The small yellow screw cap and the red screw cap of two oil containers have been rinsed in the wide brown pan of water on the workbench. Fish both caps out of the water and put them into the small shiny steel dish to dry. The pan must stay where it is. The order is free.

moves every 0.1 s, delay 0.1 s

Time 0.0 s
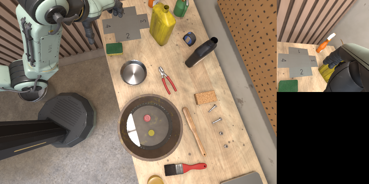C580 R467608330500600500549500587115t519487648i527625649m505626650r484626645e404617284

hold
Rm500498500
Ri497500500m500477498r500488501
Ri495500500m501448482r500451492
Ri493500499m502435455r502430465
Rm502452449r503439438
Rm502479463r504471444
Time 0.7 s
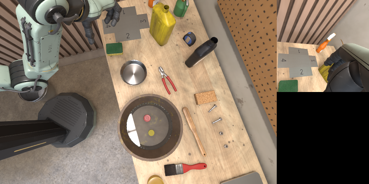C580 R467608330500600500549500587083t519487647i521622650m507557610r485555612e404617284

Rm501495485
Rm501498492
Ri500501500m500500494
R502503495499500498500t500503501i500497500m500500496r500500499
R506508486497499495500t500507501i500494500
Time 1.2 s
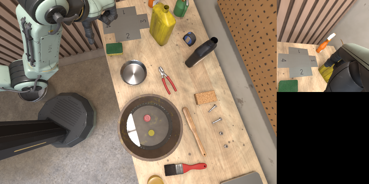C580 R468609329501600500549500587080t520487648i520620650m508552590r487548580e404617284

R510515477495499492500t500510501i500491500
R514520469493499490500t500511500i500490500
R517523464492499488500t500510500i500490500
R518525462492499487500t500511500i500495500
R518526461491498486500t500505500i500495500
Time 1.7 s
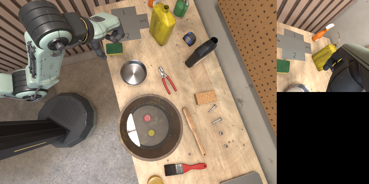C580 R477620311521597488547501588057t520503649i520606650m508552590r487548580e399626276

R518526460491498486500t500505500
R518526461491499486500t500504500
R518527461491499486500t500510500i500491500m500500498r500500498
R518527461491498486500t500501500i500499500m500500499r499500500
R518527461491498486500t500503500i500497500
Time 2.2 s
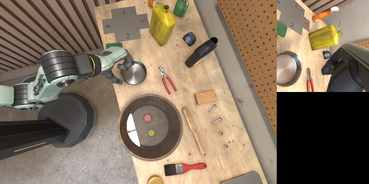C580 R490635287549583473544503590045t520512649i520599650m508552589r486548579e389638267

R519528460493499488500t500497500i500504500m500500501r500500501
R519527460495500492500
R520527460497500496500
R520527461i499501500
R520527461
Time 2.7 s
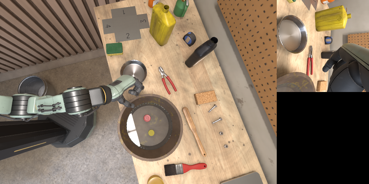C580 R502650265557576469544504590048t520510649i520602650m508552589r487548580e384643257

R520527460
R519526463
R516523468
R512519476
R508515485
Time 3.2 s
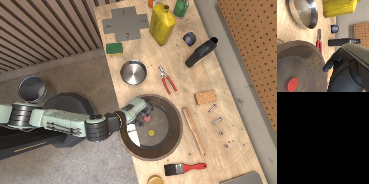C580 R511663248557576469544504590048t520510649i519602650m508552589r487548580e387640249

R505509493
R501503497
hold
hold
R500502501
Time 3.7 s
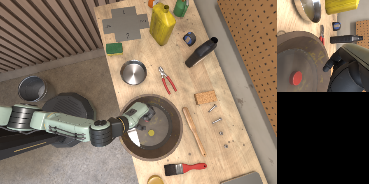C580 R512665246557576469544504590048t520510649i519602650m508552589r487548580e387639248

R501514502t500504500i501497500
R501526503t500505500i501496500
R500533504500499500500i500496500
R500532503t500504500i500495500
R500528501t500504500i500495500
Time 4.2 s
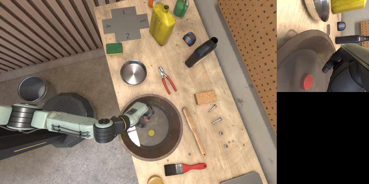C580 R512678248557576469543504590041t520515649i520598650m508552589r487548580e386641249

R499521501t500504500i500495500
R499514501t500504500i500495500
R500508500t500504500i500495500
R500503500t500504500i500495500
Rt500504500i500495500
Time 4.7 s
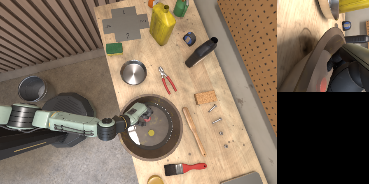C580 R512685248557576469543504590031t520521649i520590650m508552589r487548580e385641249

Rt500504500i500495500
Rt500504500i500495500
Rt500504500i500494500
Rt500504500i500494500
Rt500505500i501494500
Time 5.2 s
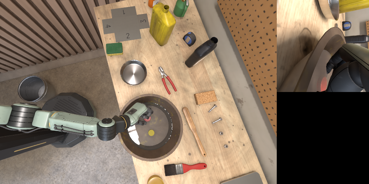C580 R512685248557576469543504590022t520526649i520582650m508552589r487548580e385641249

Rt500501500i500498500
Rt500506499i501493499m500500499r500500499
Rt500510498i501489497m500500496r500500496
Rt501512498i502487497
R500494500t501512498m500500496r500500496
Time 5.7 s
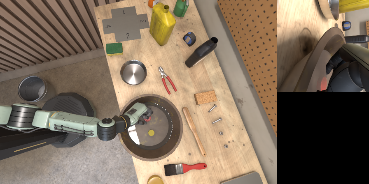C580 R512685248557576469543504590020t519527649i521580650m508553586r487548576e385641249

R500487500m500500496r500500497
R499478501m500500496r500500497
R499471504m500500496r500500497
R498465513500498499500i501488497m500500496r500501497
R496462523500496499500
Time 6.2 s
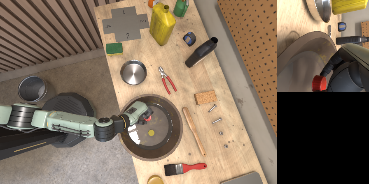C580 R512672250558575470542504591020t519527649i521580650m508553580r487549572e386641250

R494466534500495500500m500500497r500501497
R493472542500495500500m500501497r500501497
R491480548500494499500
R491487551500494499500
R491493551499494499500m500501499r500502499
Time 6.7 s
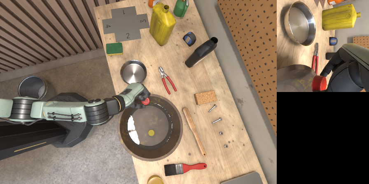C580 R507658274562575476532503595020t519527649i520580650m508554576r487550568e385642258

R491497552499494499500
R491502552500494499500
R491507551500494499500
R492512545500495499500
R493516536501495500500
